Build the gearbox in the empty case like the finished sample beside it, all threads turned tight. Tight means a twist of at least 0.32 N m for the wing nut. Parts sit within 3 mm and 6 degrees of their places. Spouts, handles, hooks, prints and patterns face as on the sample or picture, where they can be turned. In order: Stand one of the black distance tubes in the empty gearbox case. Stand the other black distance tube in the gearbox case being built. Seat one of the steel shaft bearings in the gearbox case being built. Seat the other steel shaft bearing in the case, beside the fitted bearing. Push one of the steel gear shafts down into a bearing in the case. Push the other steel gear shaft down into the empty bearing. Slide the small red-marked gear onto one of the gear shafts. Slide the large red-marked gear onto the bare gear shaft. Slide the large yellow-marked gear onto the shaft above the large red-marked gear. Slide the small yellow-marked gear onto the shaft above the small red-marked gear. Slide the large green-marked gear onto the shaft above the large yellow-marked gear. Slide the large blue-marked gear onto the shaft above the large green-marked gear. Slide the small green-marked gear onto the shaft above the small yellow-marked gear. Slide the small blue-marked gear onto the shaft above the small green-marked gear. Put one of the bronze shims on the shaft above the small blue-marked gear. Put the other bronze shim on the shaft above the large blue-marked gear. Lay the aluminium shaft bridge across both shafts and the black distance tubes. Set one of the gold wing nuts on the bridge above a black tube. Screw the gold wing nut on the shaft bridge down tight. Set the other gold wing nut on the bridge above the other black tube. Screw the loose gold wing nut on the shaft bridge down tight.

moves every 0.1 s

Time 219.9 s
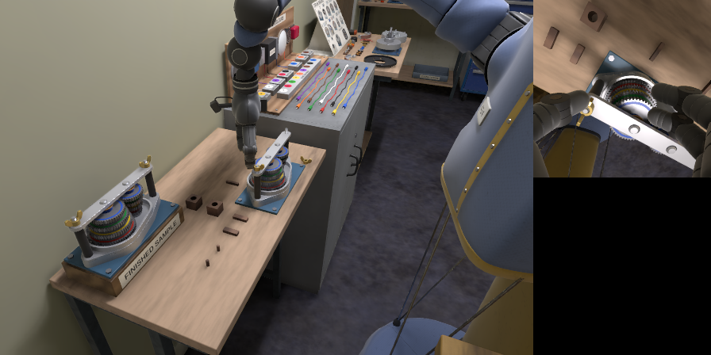C535 R488627460500600499490501599067t500452669i515541669m485541669e541503546

R513499517
R520499510t500507499
R526499499t500507498
R523499489t500506498
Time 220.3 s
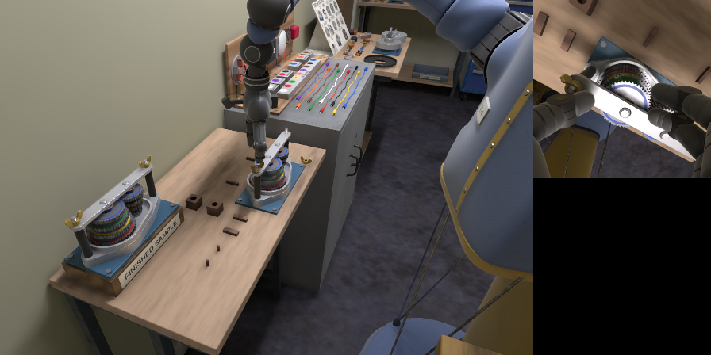C535 R496626463500600499491501600059t500460667i515541669m485541669e546502551

R514500480t500502499
R504500476
R492500478t500497502
R484500483t500495502
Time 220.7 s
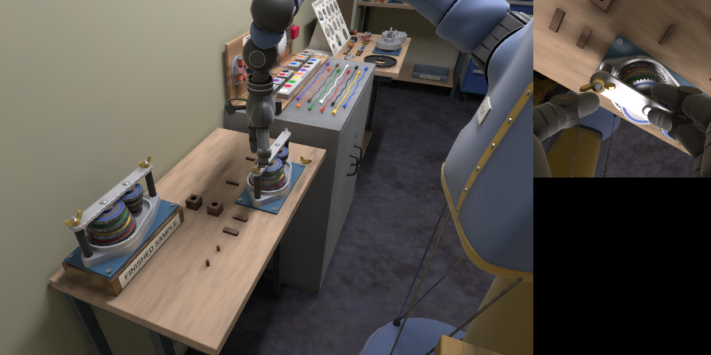C535 R496627456500600500490500600055t500464666i515541669m485541669e542502546

R479500493t500493503e491501488
R479499503t500493502
R485499514t500495502
R493499520
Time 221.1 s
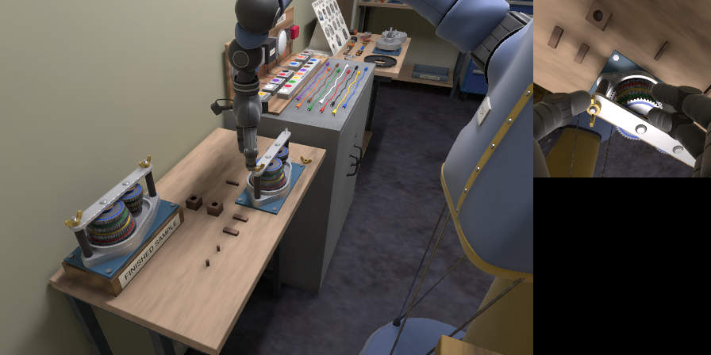C535 R489627458500600500490501599065t500454669i515541669m485541669e540502544

R503499521t500501500
R512499518t500504499
R520499509t500506499
R527499500t500508498
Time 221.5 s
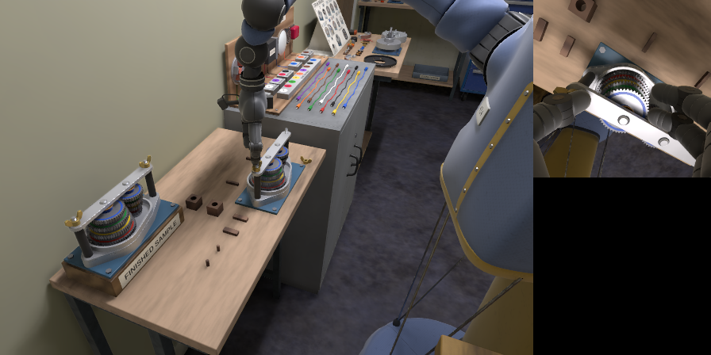C535 R493627464500600499491501600063t500455669i515541669m485541669e545503551

R522499489t500506498
R515499480t500503499e493497490
R503500475t500499500
R492500477t500497501
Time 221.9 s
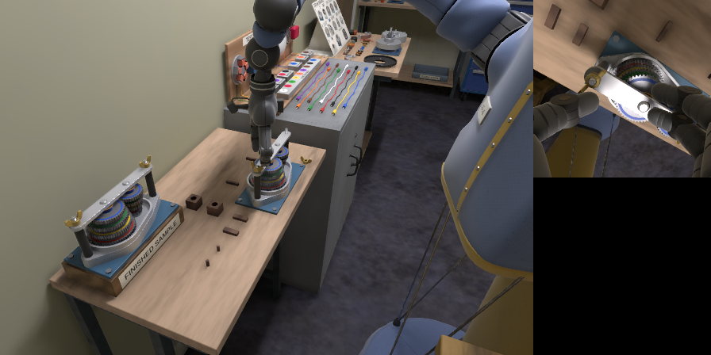C535 R497627457500600500490500600055t500464666i515541669m485541669e543501547

R483500485t500495502
R479500494t500493502
R480500505t500493502
R484500514
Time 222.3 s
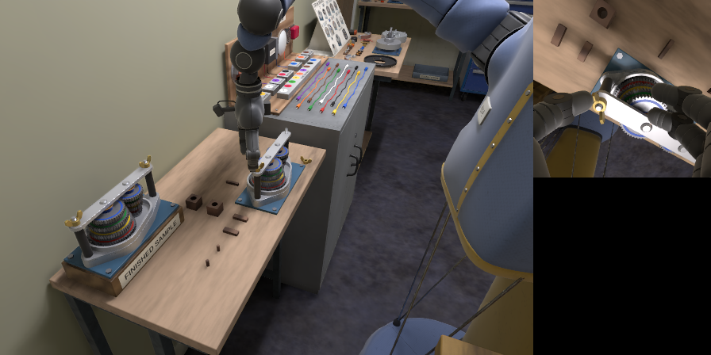C535 R489627456500600500490500599063t500455668i515541669m485541669e540503543

R494499520
R503499521e512500515
R513499517t500503500
R520499509t500506499
